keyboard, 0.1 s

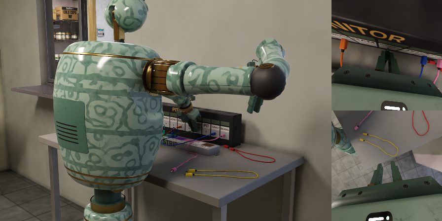R 310 226 1292, -17 96 24, 83 1 56, 23. L 146 425 1849, 35 87 36, 72 0 -70, 11. Base. Camera 1311, 0 18 98, 100 0 0

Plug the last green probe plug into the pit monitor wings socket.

L> d1 r1 x11
